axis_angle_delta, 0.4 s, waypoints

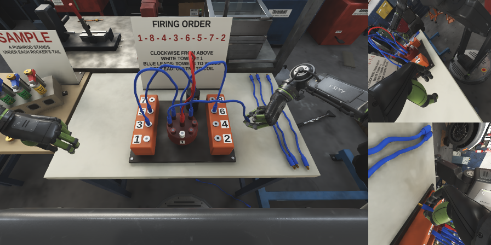R 424 -248 930, 17 75 -64, -98 6 -20, 7, tips 16 34 123, 23 56 126, 5 56 125, -10 42 57, -22 41 52. L 276 368 994, 0 -1 -100, -1 100 -1, 41, tips 15 -19 124, 23 -74 125, 7 -75 125, -10 -41 66, -21 -40 59. Base. Head 0 57. Camera 92 0 1429, 54 0 -84, 0 -100 0

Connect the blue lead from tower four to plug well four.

right position: -1.1 4.0 4.6; rotation: 0.79 -0.08 -0.61 15.6; gripper: 0.0; thumb: 0.6 4.3 -2.6; index: -0.4 -2.6 -1.4; middle: 0.0 -2.1 -1.2; ring: 0.0 0.0 0.0; little: 0.1 -0.1 0.0
left position: 0.0 0.0 0.0; gripper: 4.0; thumb: 0.0 0.0 0.0; index: 0.0 0.0 0.0; middle: 0.0 0.0 0.0; ring: 0.0 0.0 -0.1; little: -0.1 0.0 -0.1
base: 0.0 0.0 0.0
